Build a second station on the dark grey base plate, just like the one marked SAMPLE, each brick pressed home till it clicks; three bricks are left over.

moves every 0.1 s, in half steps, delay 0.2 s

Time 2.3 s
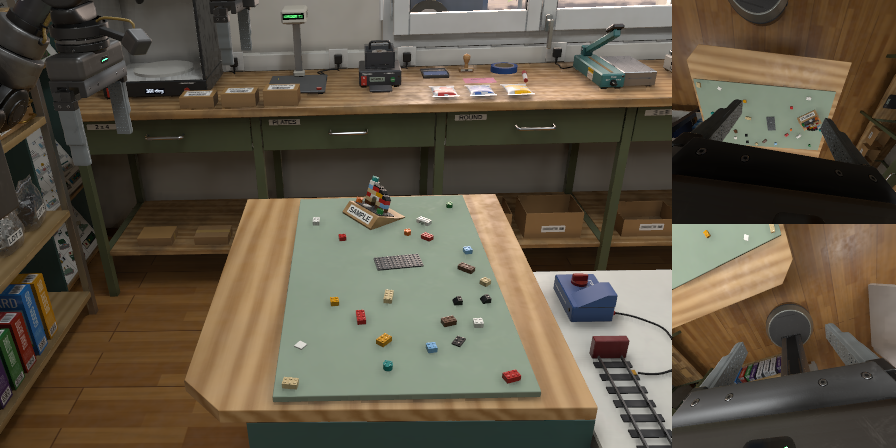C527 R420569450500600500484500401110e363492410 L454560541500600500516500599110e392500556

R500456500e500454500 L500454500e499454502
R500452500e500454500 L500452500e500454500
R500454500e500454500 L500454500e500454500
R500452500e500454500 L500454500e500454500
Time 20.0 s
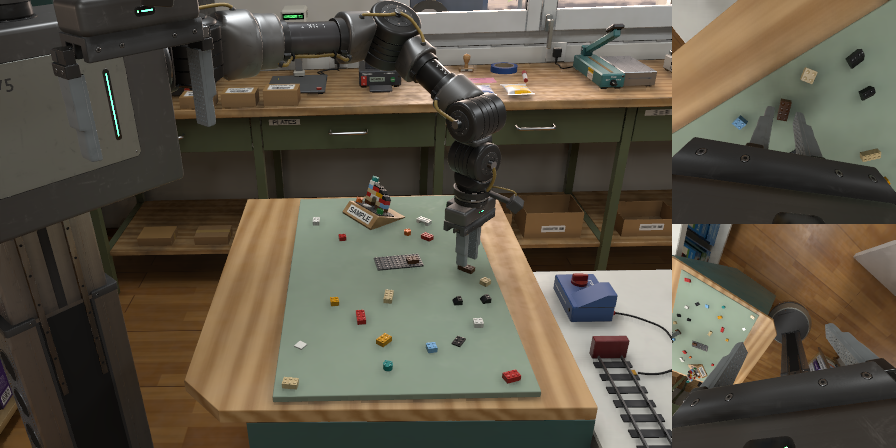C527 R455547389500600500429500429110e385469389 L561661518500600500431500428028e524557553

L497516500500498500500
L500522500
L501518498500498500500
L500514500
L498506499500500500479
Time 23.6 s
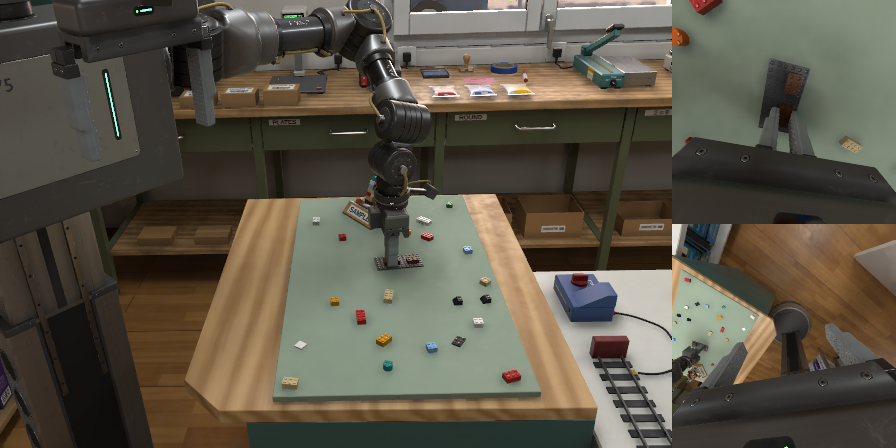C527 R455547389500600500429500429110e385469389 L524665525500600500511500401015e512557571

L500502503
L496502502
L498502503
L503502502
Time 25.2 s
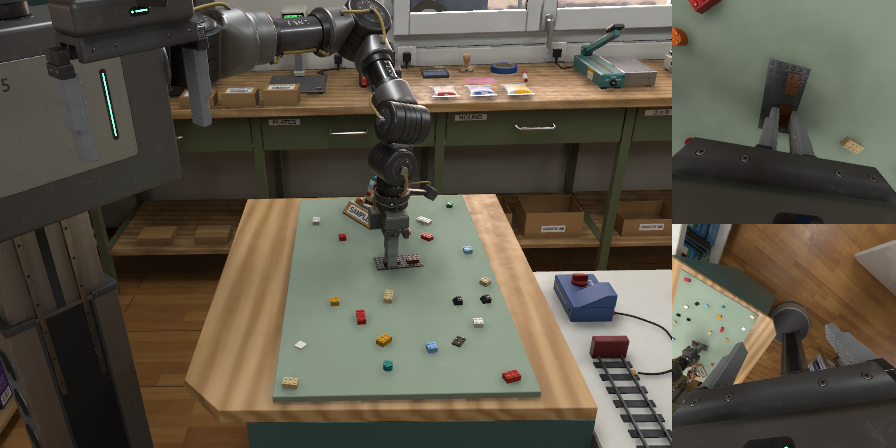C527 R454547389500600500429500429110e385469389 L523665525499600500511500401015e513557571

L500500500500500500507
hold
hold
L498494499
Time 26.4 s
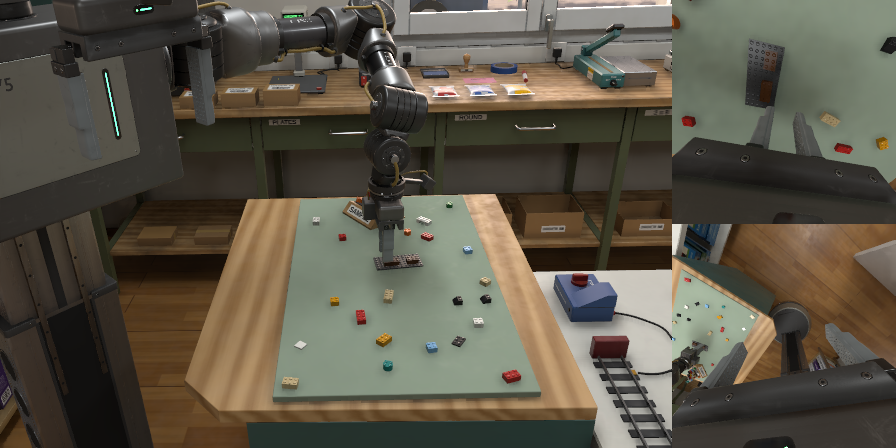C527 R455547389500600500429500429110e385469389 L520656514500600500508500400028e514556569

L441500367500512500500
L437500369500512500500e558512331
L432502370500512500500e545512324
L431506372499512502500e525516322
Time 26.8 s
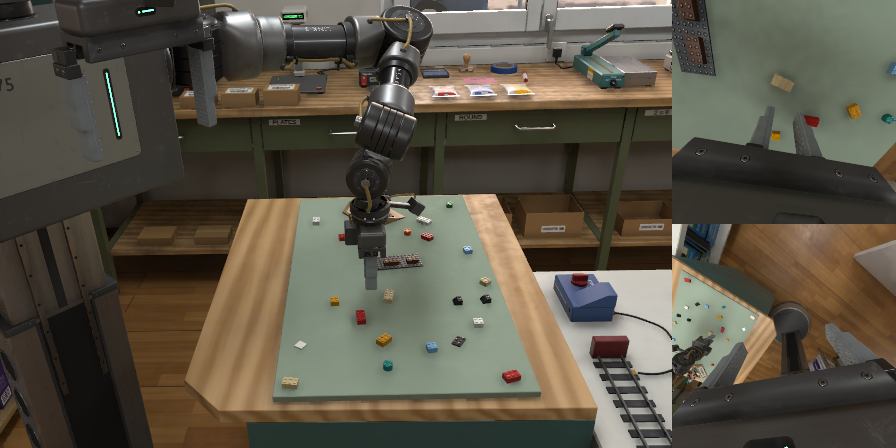C527 R455547389500600500429500429110e385469389 L510656489500600500500500400028e529558543

L427510374499512502500e506522323
L424514377500512500500e492520322
L422516383500512500500
L422516387500512500500
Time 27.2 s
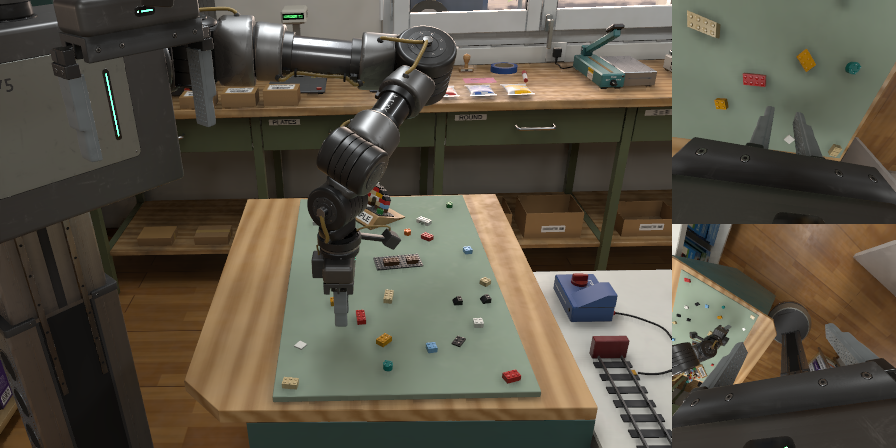C527 R455547389500600500429500429110e385469389 L496657464500600500491500400028e534561507

L428512402500512500500
L439512420500510500500
L458508446
L474506468499504502500
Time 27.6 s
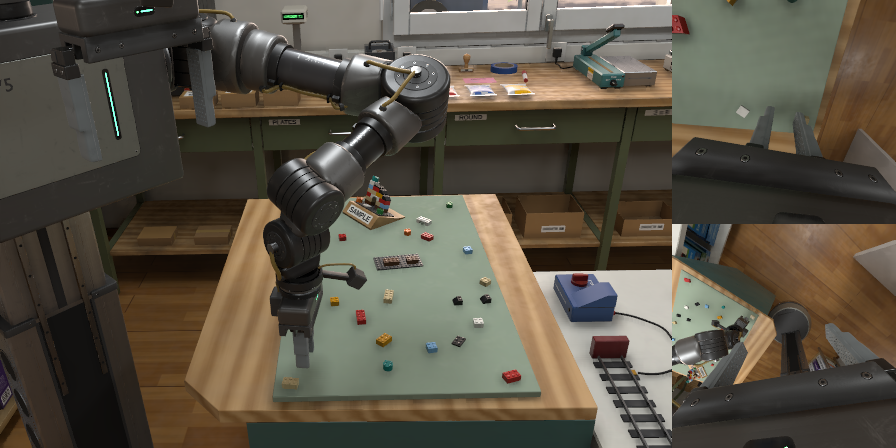C527 R455547389500600500429500429110e385469389 L480660442500600501483501401028e525566472

L488504486
hold
hold
hold
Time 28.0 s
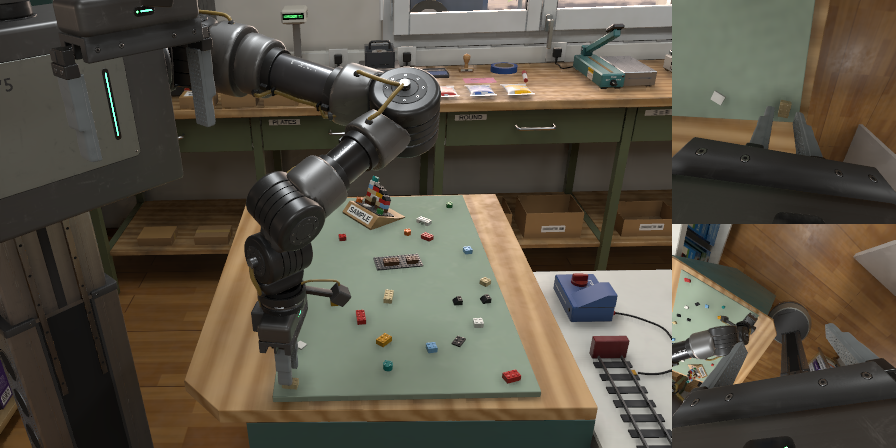C527 R455547389500600500429500429110e385469389 L476661438500600501481500402028e523567467

hold
hold
hold
L500508500
L503516500498498499500
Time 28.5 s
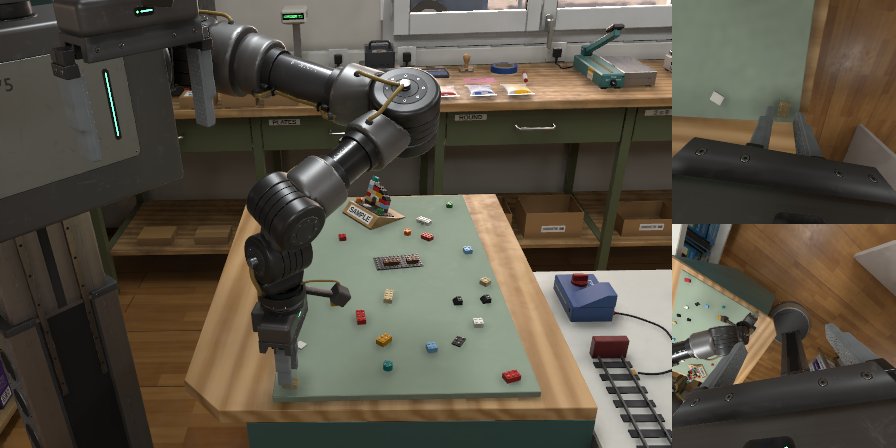C527 R455547389500600500429500429110e385469389 L476661438499600500481500402028e523568467

L501520498
L500518500
L500512500
L500508500500500500479
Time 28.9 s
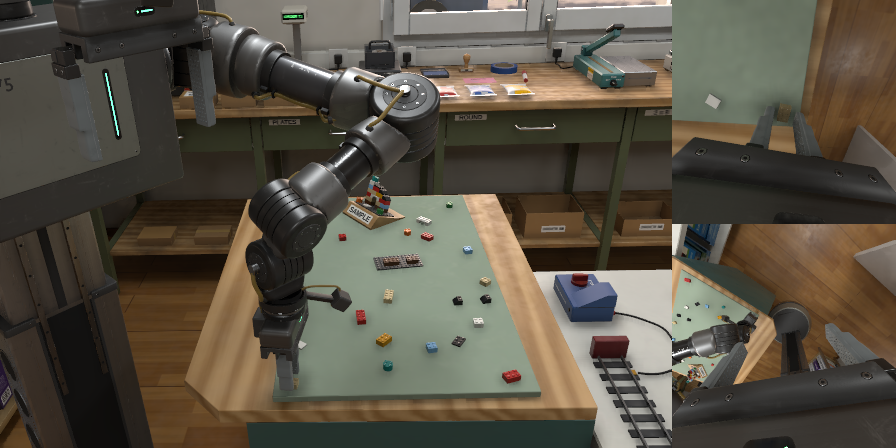C527 R455547389500600500429500429110e385469389 L476664438500600500482500402028e523570468

hold
hold
hold
hold
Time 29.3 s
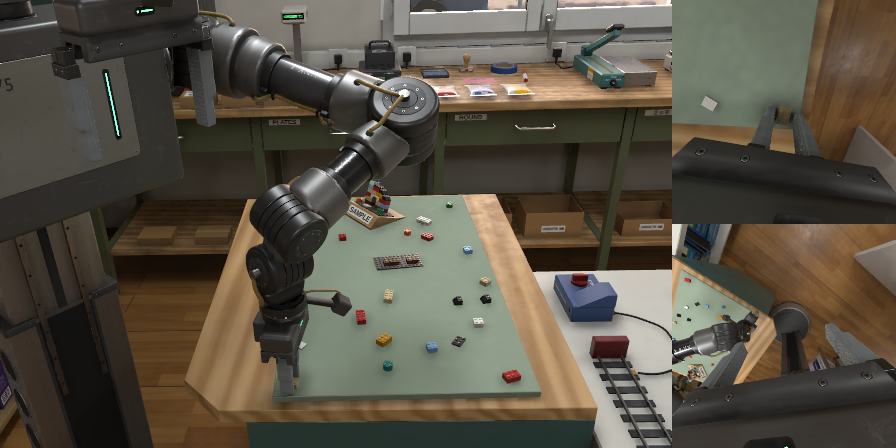C527 R455547389500600500429500429110e385469389 L476666438500600500482500402015e522571468

hold
L500496500
L502476504
L506456509
L517454525500496500500e517456520
L530466547
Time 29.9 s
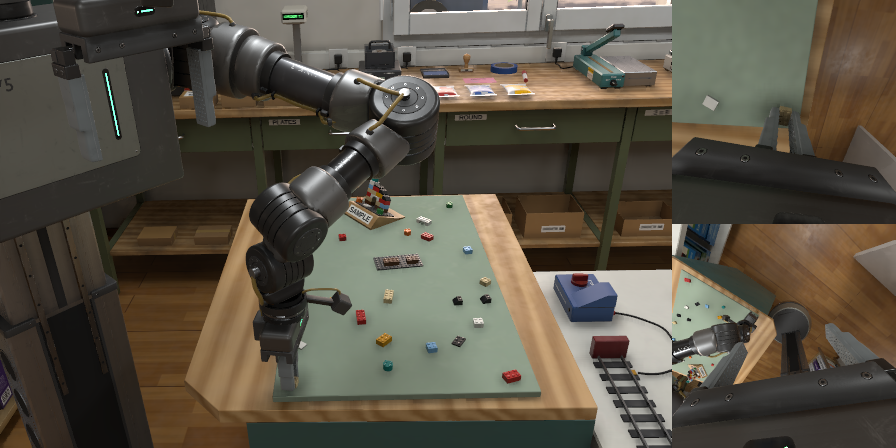C527 R455547389500600500429500429110e385469389 L476664438500600500482500402015e523570468

L550482577502492501500
L564492599502490501500
L574500615500488500500
L579500623500490500500
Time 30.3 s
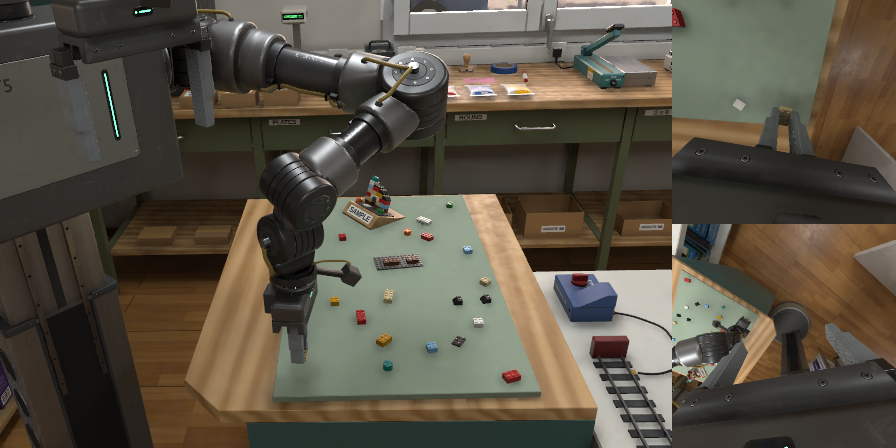C527 R455547389500600500429500429110e385469389 L484657448500600500486500401015e530563484

L581500627500488500500e513482681
L576500626501488498500
L576500623501488498500
L579500625501488498500
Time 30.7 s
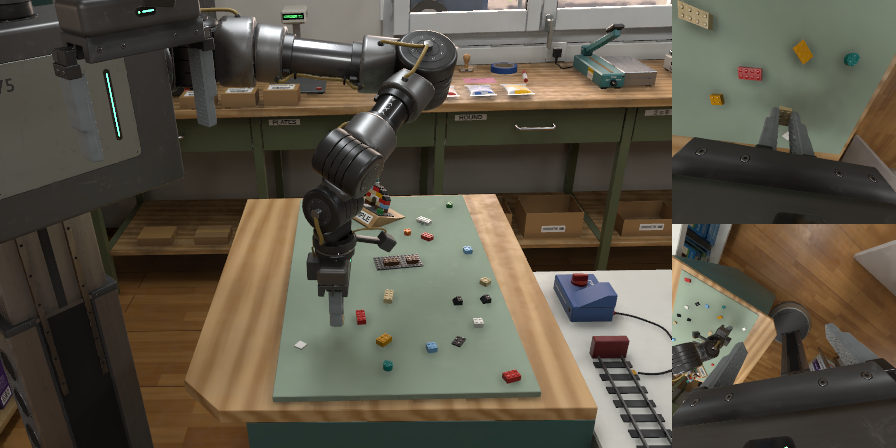C527 R455547389500600500429500429110e385469389 L497657469499600500492500400015e534561510

L582500625500488500500
L580500624500488500500
L579500625500488500500
L579500623501488498500
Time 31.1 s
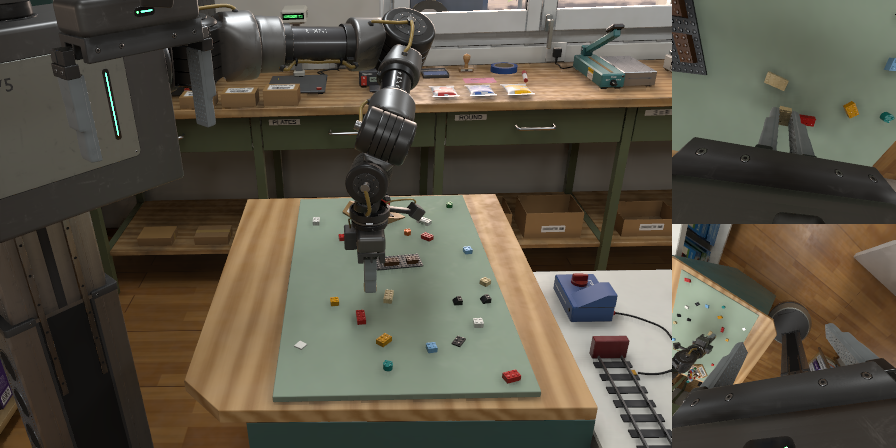C527 R455547389500600500429500429110e385469389 L513657493500600500500500400015e528558544

L569500608501490498500
L558500593501492498500
L541506562
L528512540501496498500
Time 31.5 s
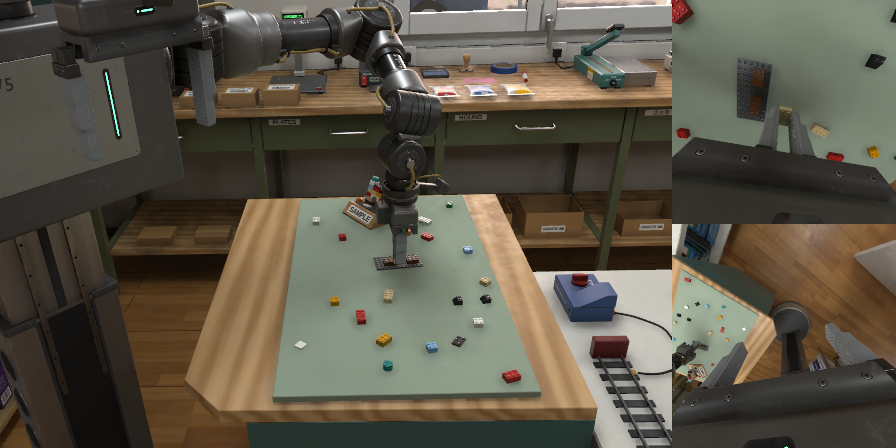C527 R455547389500600500429500429110e385469389 L528657517500600500508500400015e516556567

L513518517
L505518506
L500514500
L498508499
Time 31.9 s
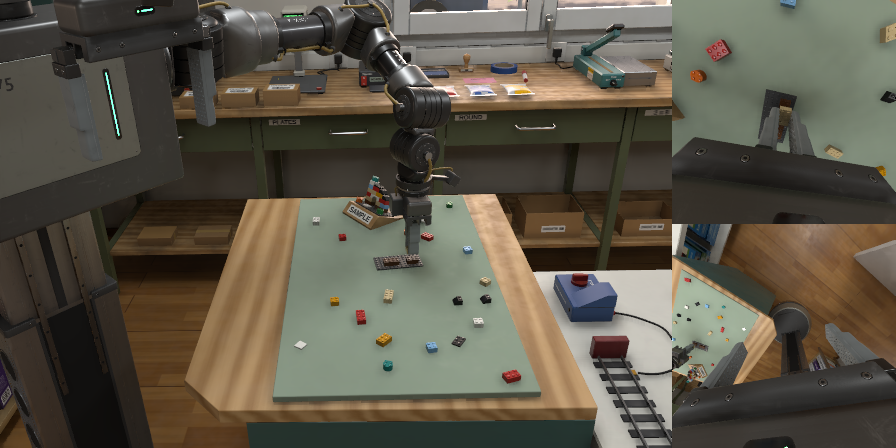C527 R455547389500600500429500429110e385469389 L534659526500600500511500401015e512555571

hold
hold
L500500500
hold
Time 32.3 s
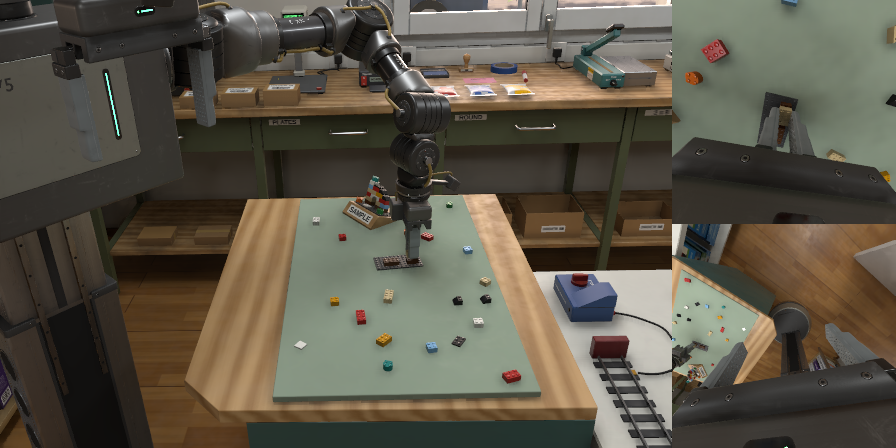C527 R455547389500600500429500429110e385469389 L534661526500600501511500401015e513556570

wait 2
L501506498
L502512497497502500500
L498508499
L494504498
L499504502
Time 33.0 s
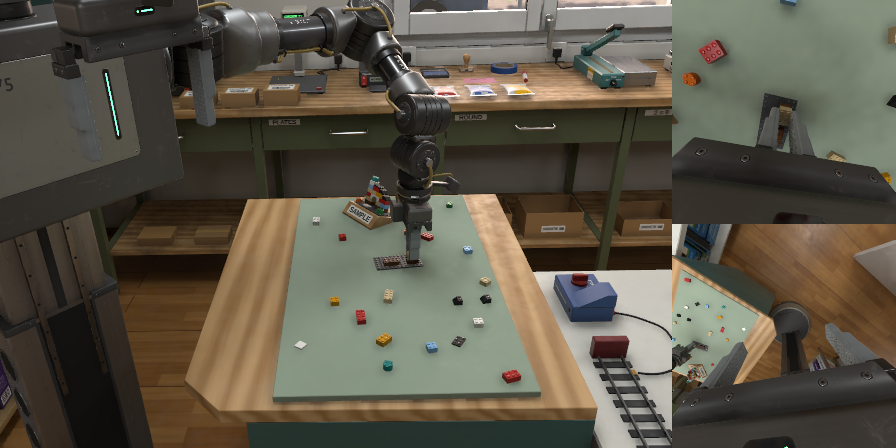C527 R455547389500600500429500429110e385469389 L535662526500600500511500401015e513556570

L505504504
L502504504
L496502502
L499502502
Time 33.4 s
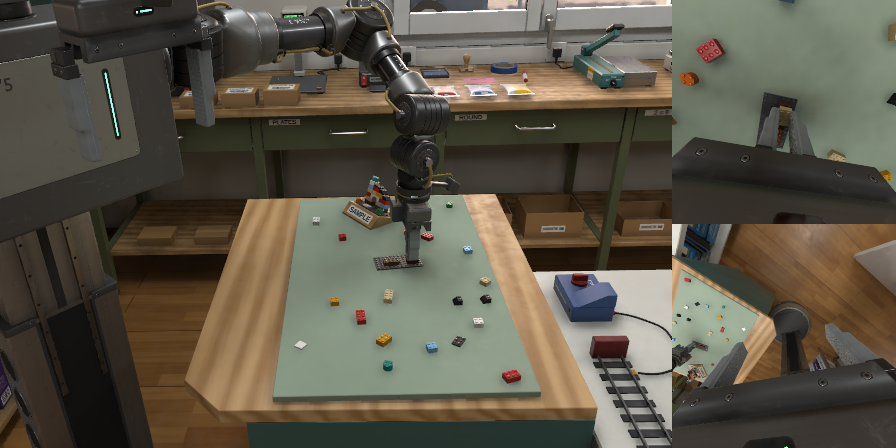C527 R455547389500600500429500429110e385469389 L534662526500600499510499401015e513556570

L503504502
L503508502502500501500
L503512500
L500518500
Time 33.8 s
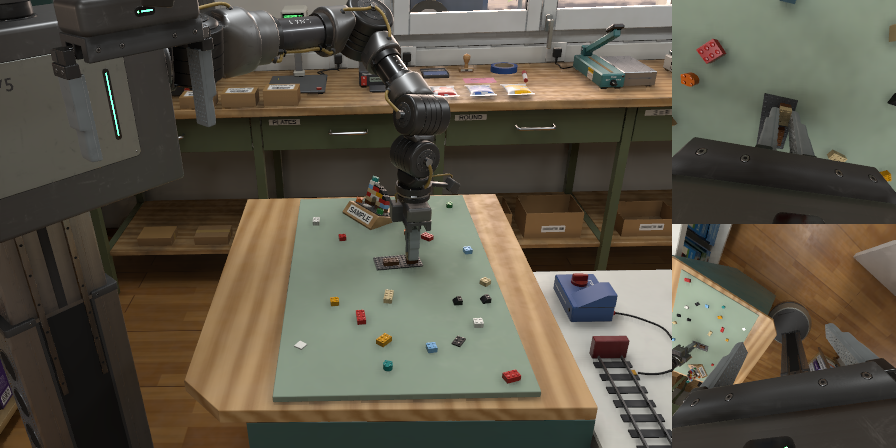C527 R455547389500600500429500429110e385469389 L534662526500600499510499401015e513556571

L500524500
L500524500499500502500
L500522500499500504500
hold
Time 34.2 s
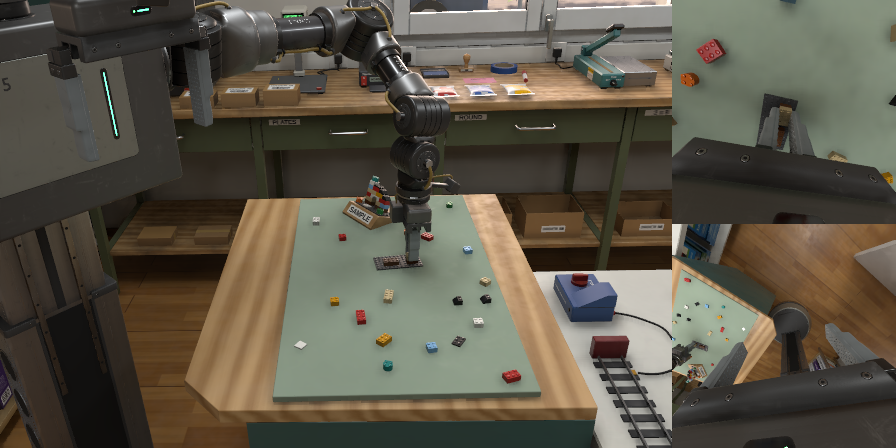C527 R454547389500600500429500429110e385469389 L534663526500600500510500401015e514556570

L500522500
hold
hold
L500510500500500500500
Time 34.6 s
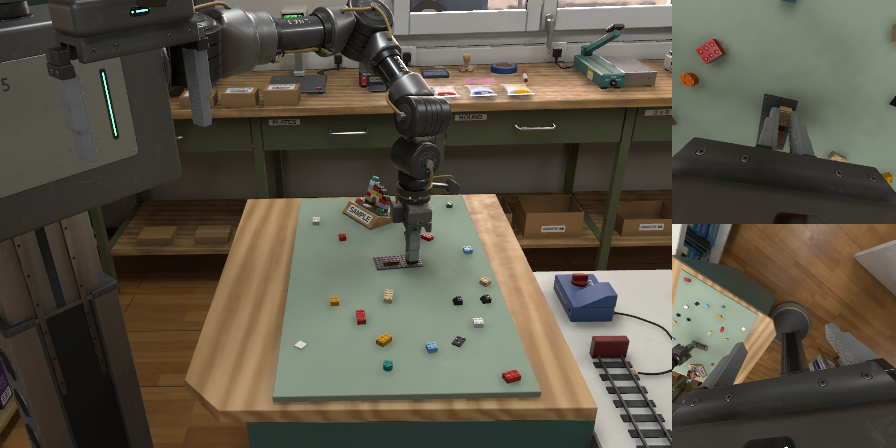C527 R454547389500600500429500429110e385469389 L534663526499600500510500401015e514556569

L500502500498500499515
L500500500498500499507
hold
hold
hold
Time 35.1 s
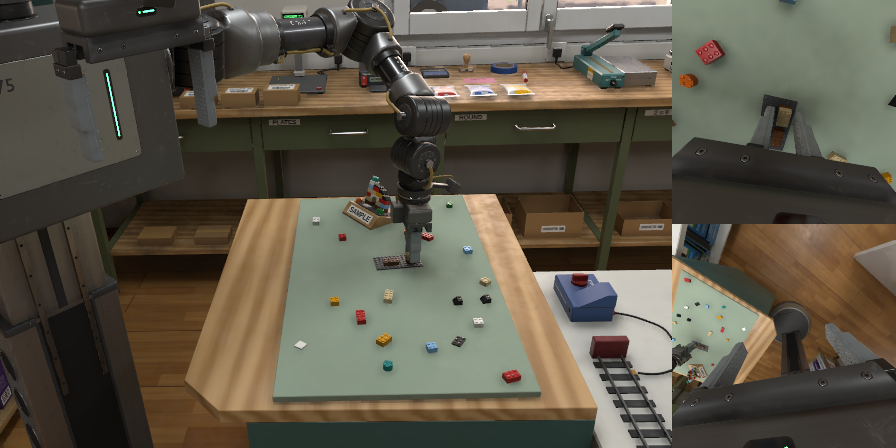C527 R455547389500600500429500429110e385469389 L535663526500600499510499401028e513556570

hold
L500496500
L500482500
L501466498500500500506
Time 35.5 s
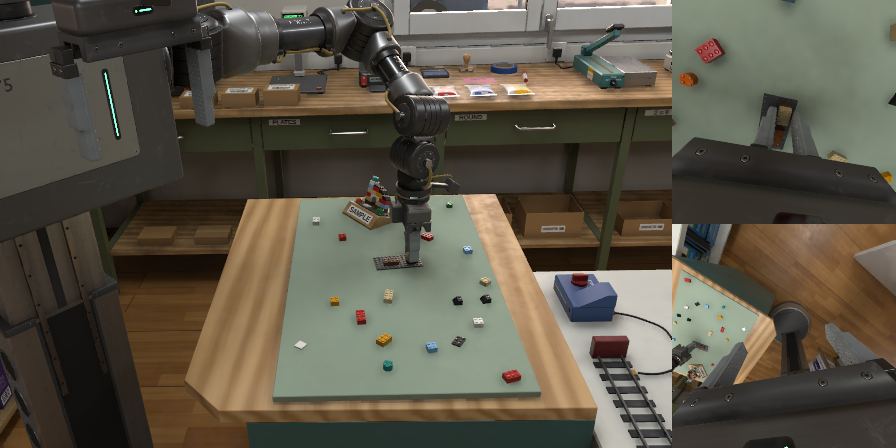C527 R455547389500600500429500429110e385469389 L534663526500600499510499401022e513556570

L510464493500496500500
L523472485500488500500
L547486470502476501500
L570496455502464501500e546500442
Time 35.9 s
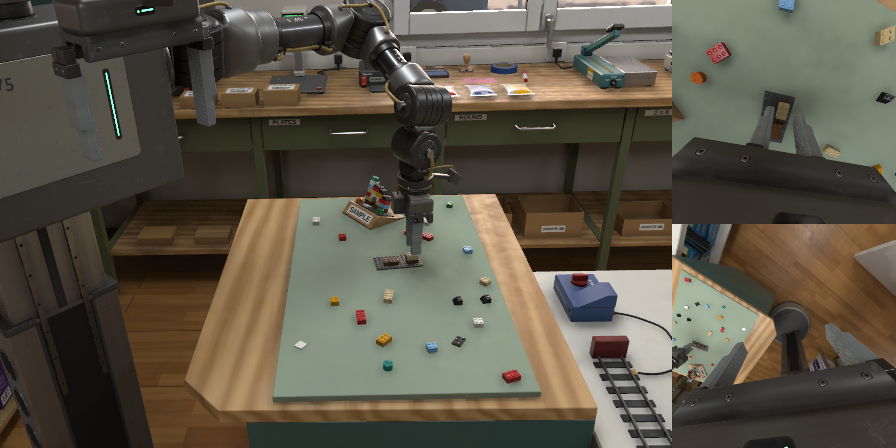C527 R455547389500600500429500429110e385469389 L536657525500600499513499401028e512555571

L596504437500454500500e563498415
L609510429500446500500
L605514431501448498500
L587520443501456498500
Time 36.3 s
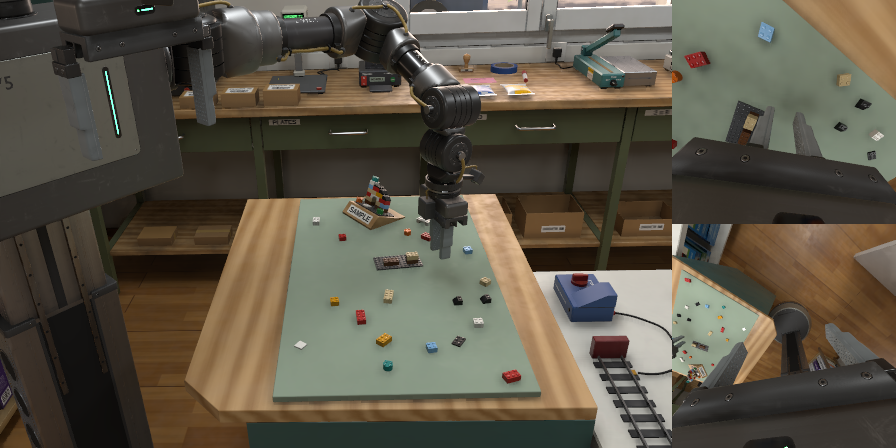C527 R455547389500600500429500429110e385469389 L550657516500600499537500407028e519555562

L562520459501468498500
L538518476500480500500
L517510490
L505506496
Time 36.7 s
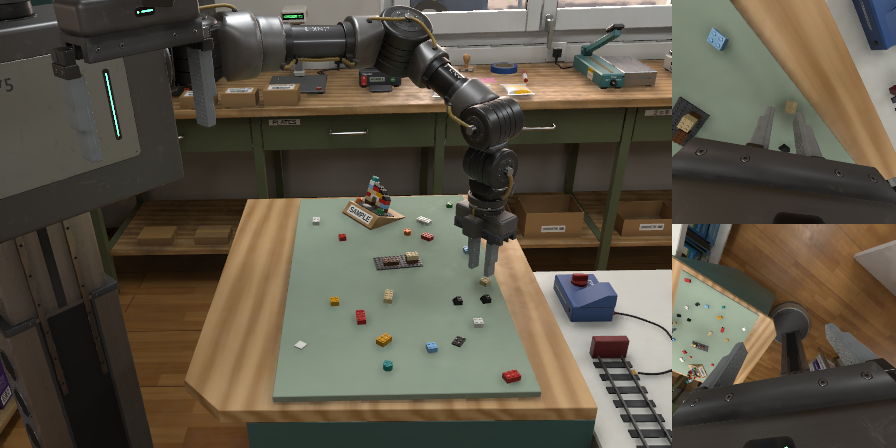C527 R455547389500600500429500429110e385469389 L566660505500600500561500421028e529558543

hold
hold
hold
hold
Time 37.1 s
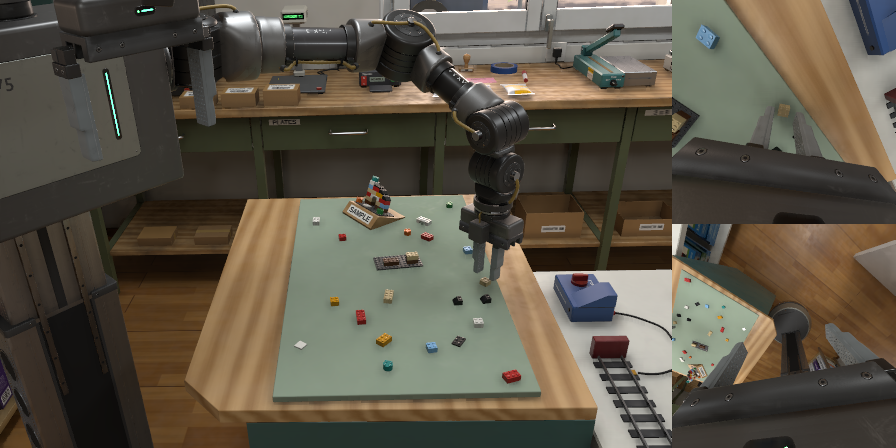C527 R455547389500600500429500429110e385469389 L567661505500600500562500422028e530559540

hold
L499508502500498500500
L499516502
L498520499
L500518497
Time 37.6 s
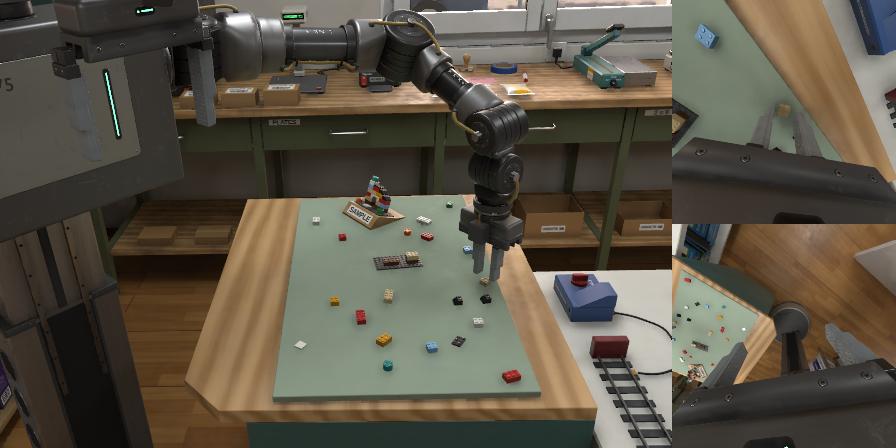C527 R455547389500600500429500429110e385469389 L567662505500600500563500422028e530559540

L500512500
L499506502501498498479
hold
hold
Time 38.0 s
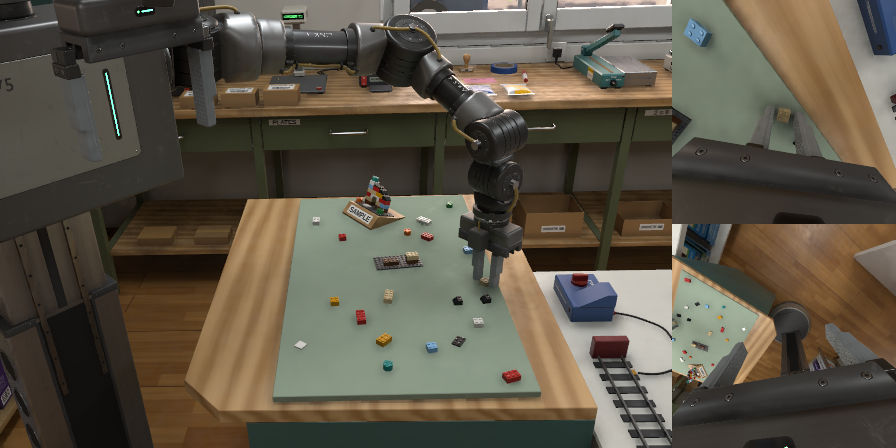C527 R455547389500600500429500429110e385469389 L567665504500600500563500422028e530561538

L500500500
hold
hold
L500496500
L497480500500502500500
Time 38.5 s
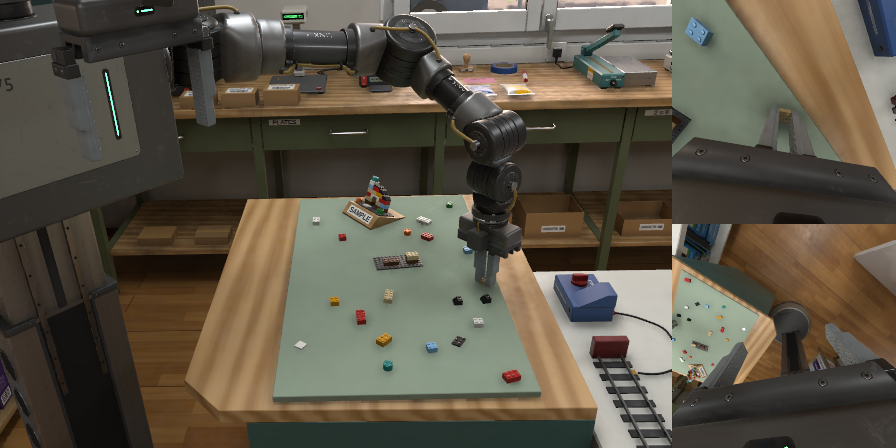C527 R455547389500600500429500429110e385469389 L567666504500600500564500423015e530561538

L492462504500504500500
L473446513500510500500
L451440523499520502500
L420448538499532502500
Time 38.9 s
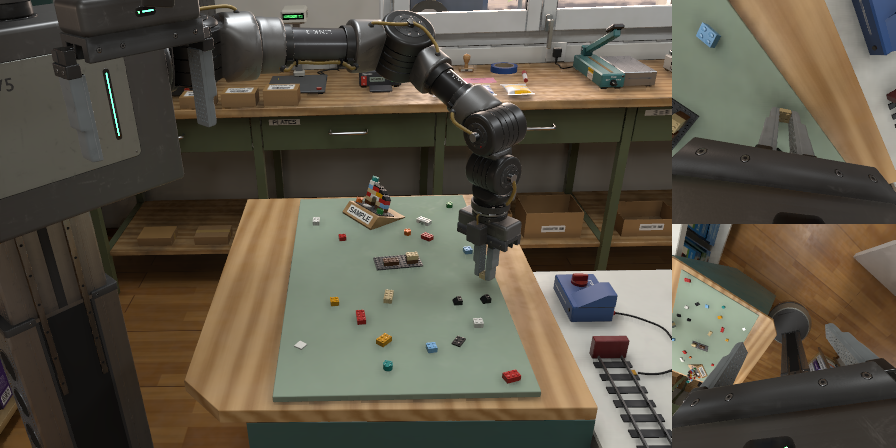C527 R455547389500600500429500429110e385469389 L566661505501600500562500422015e529559540

L396464550499540502500
L379484560500546500500
L375498562500550500500
L384516556502546501500
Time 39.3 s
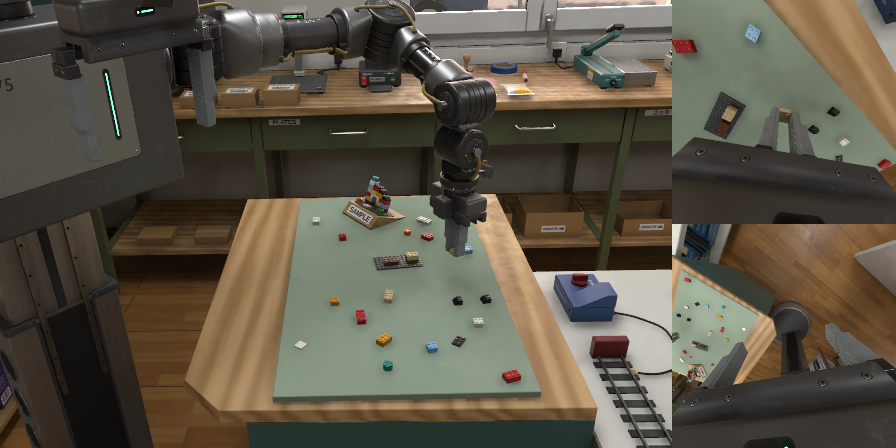C527 R455547389500600500429500429110e385469389 L550652513501600500544500410015e523555556

L401526546500538503500
L432534532499526502500
L457534521499518502500
L478530509
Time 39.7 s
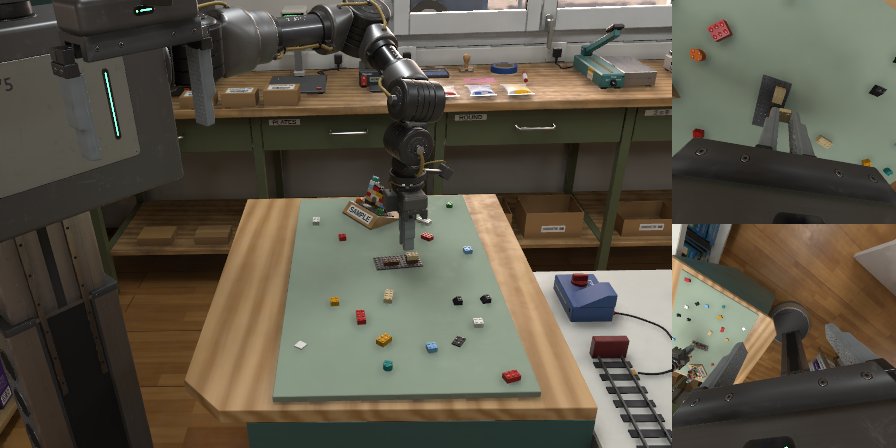C527 R455547389500600500429500429110e385469389 L528656524501600500514500401015e511555573

L493522502
L500514500
L500508500
hold
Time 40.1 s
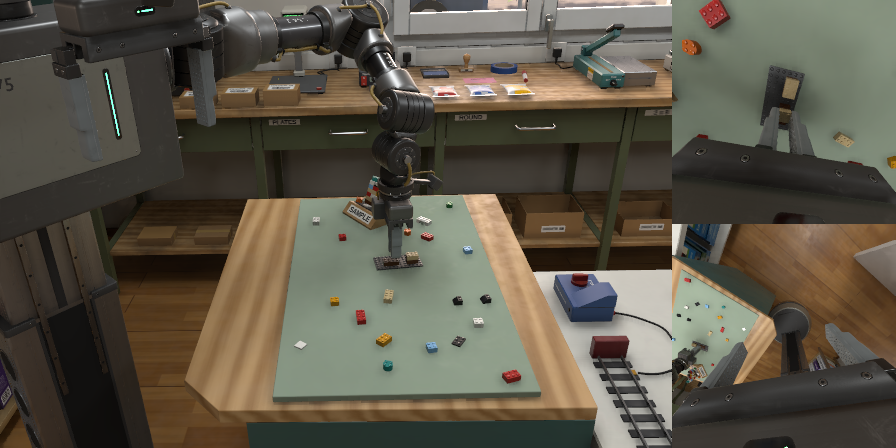C527 R455547389500600500429500429110e385469389 L526661525500600500511500401015e511556573

hold
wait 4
L501506498
L501512498
L497510498500502500500
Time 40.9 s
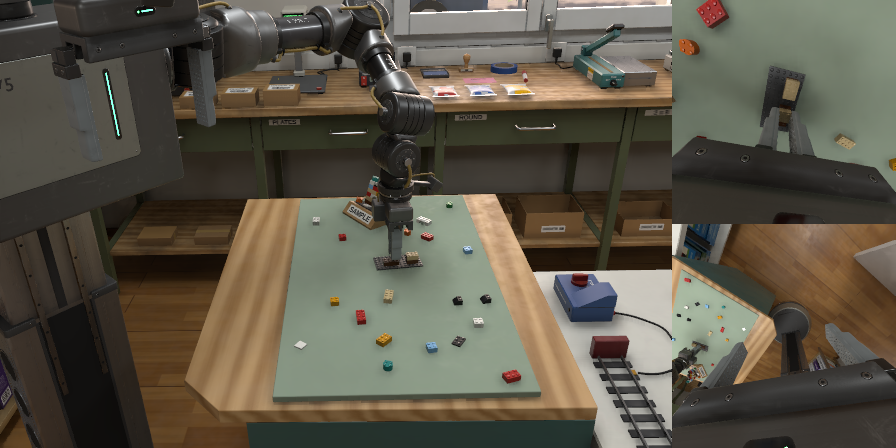C527 R455547389500600500429500429110e385469389 L526661525500600500511500401015e511556573

L493502500
L497502500
L505502504
L502502504
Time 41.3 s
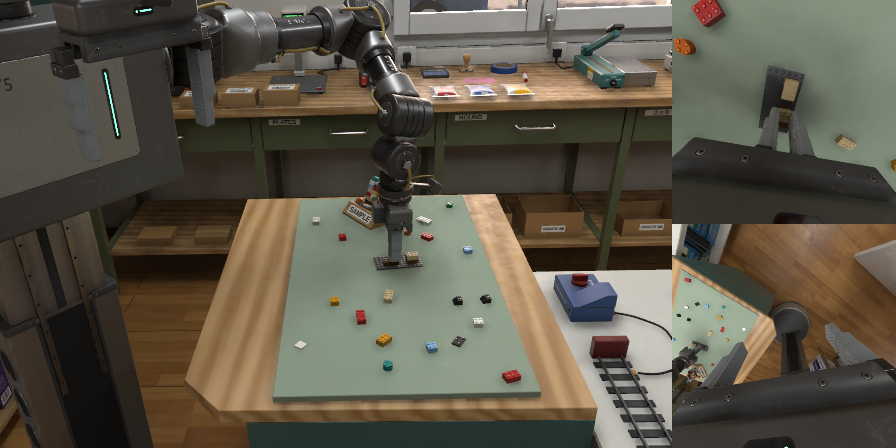C527 R455547389500600500429500429110e385469389 L525662525500600500510500400015e511556572

L495502504
L496502502
L503504502
L504508501
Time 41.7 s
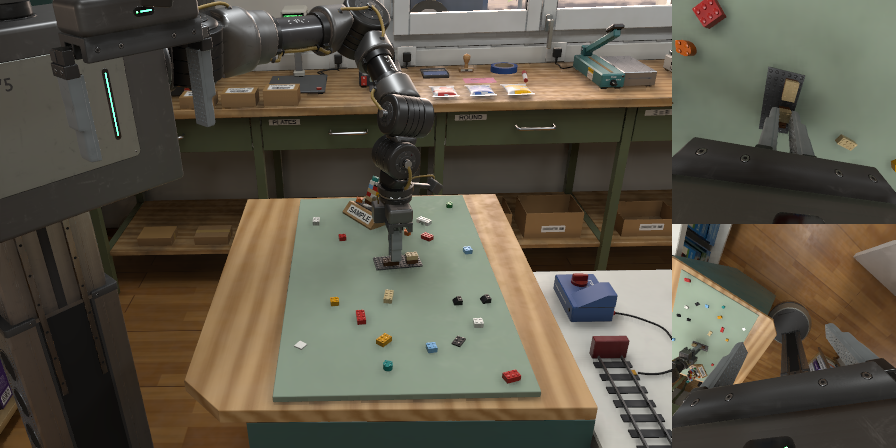C527 R455547389500600500429500429110e385469389 L525662525500600500510500400015e511556573

L501514498
L500520500
L500524500
L500524500
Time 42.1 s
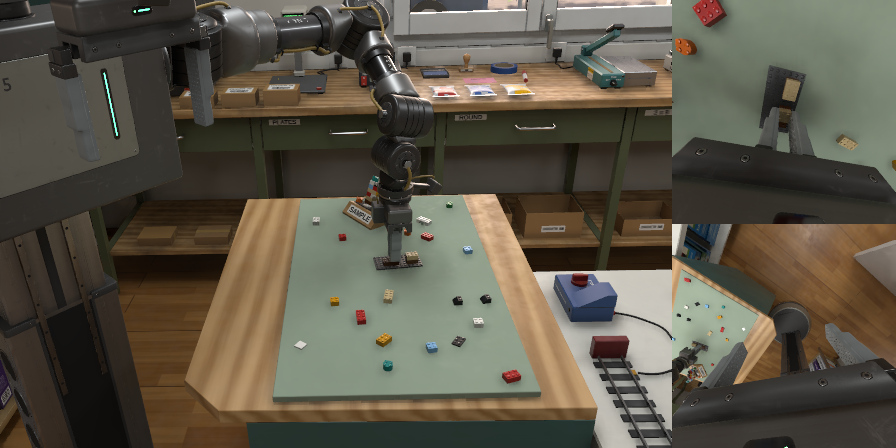C527 R454547389500600500429500429110e385469389 L525662525500600500510500400015e511556572

L500524500499500504500
hold
hold
hold
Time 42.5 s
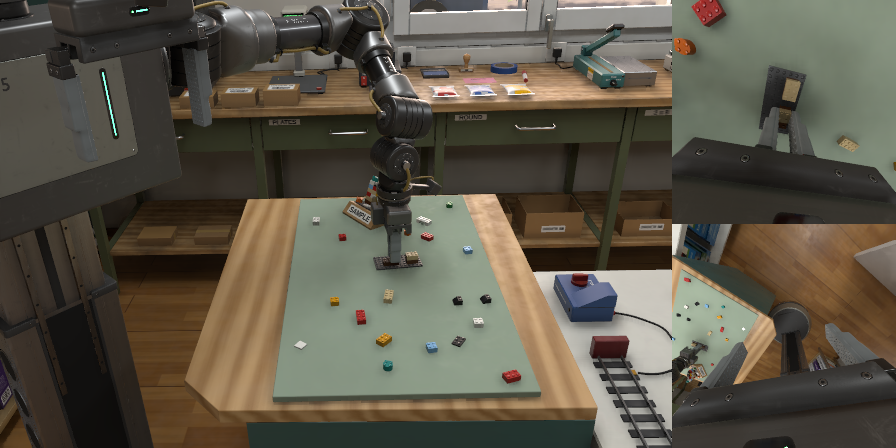C527 R454547389500600500429500429110e386469389 L525663525500600500510500400015e512556572

L500512500
L500502500500500500514
L500500500501500498507
hold
hold
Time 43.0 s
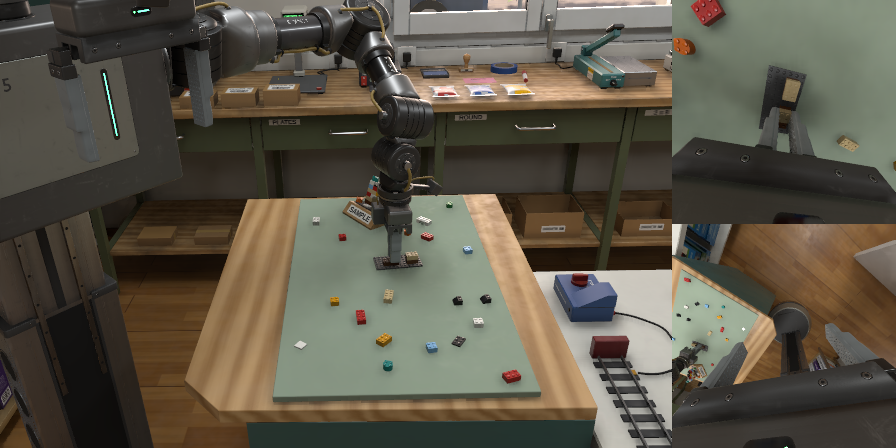C527 R454547389500600500429500429110e385469389 L525663525500600500510500400015e512556572

L499494502
L502474501
L508456503499500502506
L524454505499498502500
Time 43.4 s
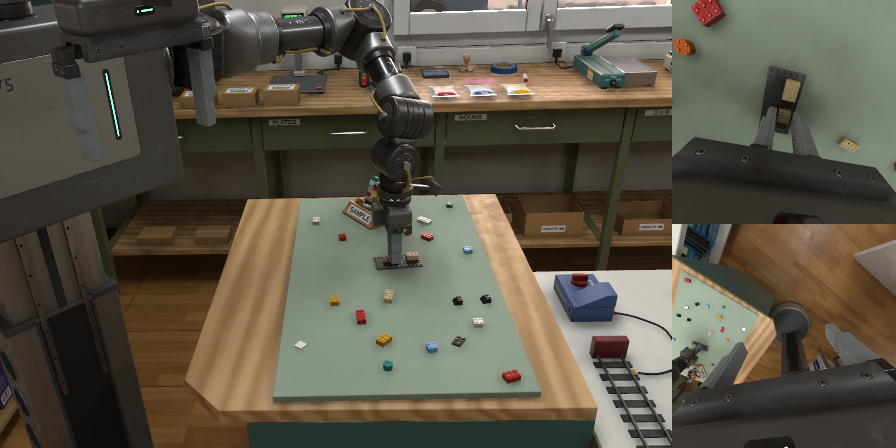C527 R455547389500600500429500429110e385469389 L525663525500600501510500400022e512556572

L542466511
L571482518500498500500
L595494523501496498500
L611506528
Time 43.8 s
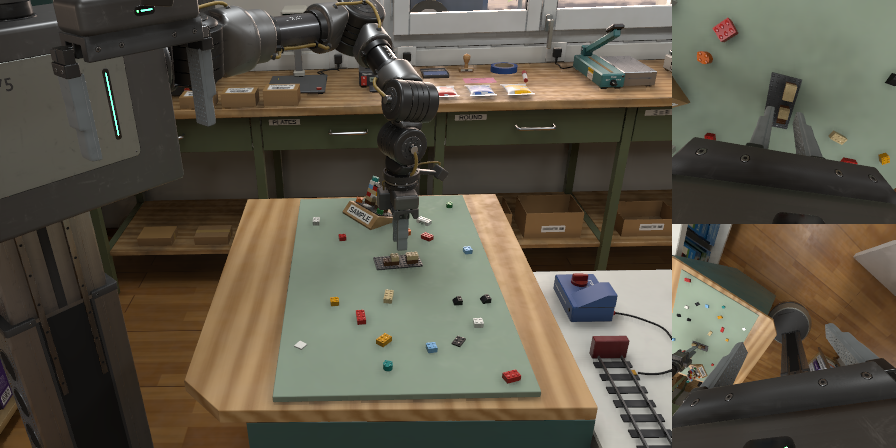C527 R455547389500600500429500429110e385469389 L529655527500600500511500401028e509554575

L616514531500496500500
L606522528500496500500e539504454
L589528524501496498500e541504448
L563526516
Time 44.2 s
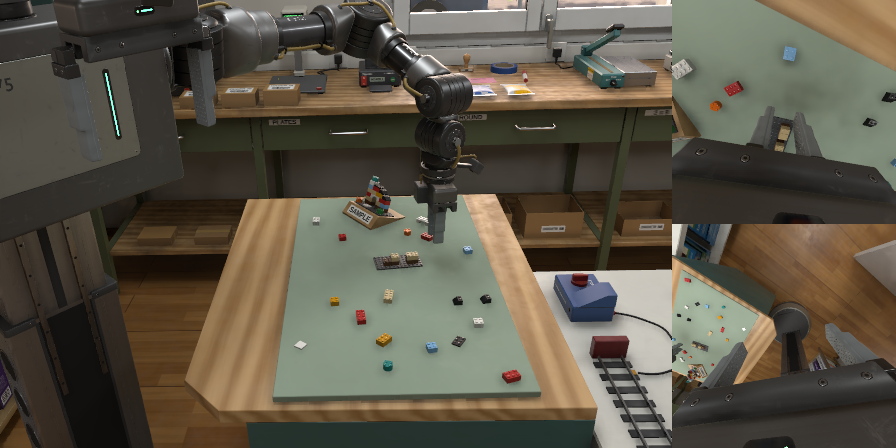C527 R455547389500600500429500429110e385469389 L550655532500600500513500401028e514555570

L537522510501498498500
L516514505
L506510502
hold
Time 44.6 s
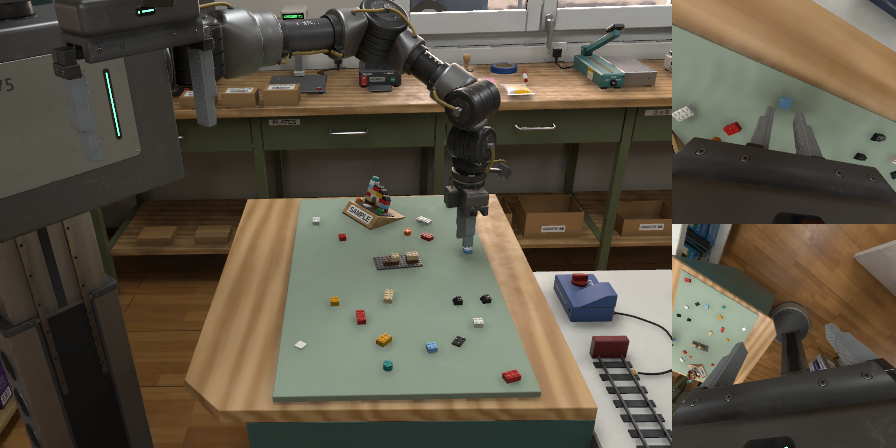C527 R455547389500600500429500429110e385469389 L563660535500600500515500401028e520556561

hold
hold
hold
hold
L498506499
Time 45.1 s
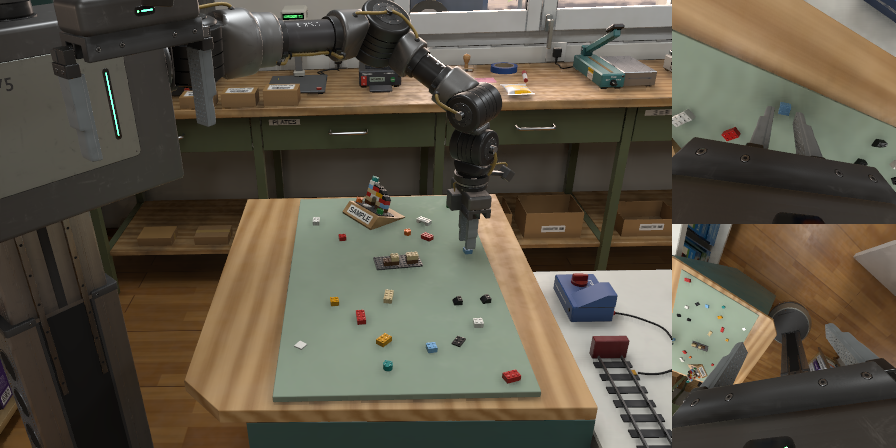C527 R455547389500600500429500429110e385469389 L564662535500600500515500401028e520557560

L498514499498498499500
L497520500
L499520502500498500500
L500512500
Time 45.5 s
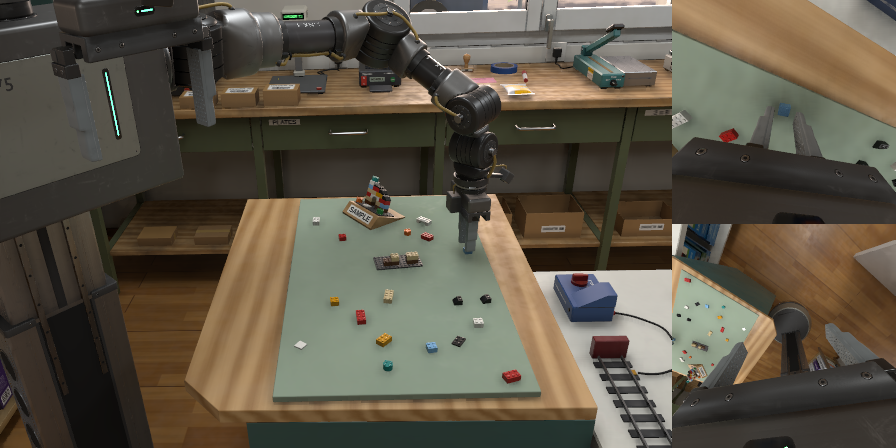C527 R455547389500600500429500429110e385469389 L564663535500600500516500401028e520557560

L500506500500500500479
hold
hold
hold
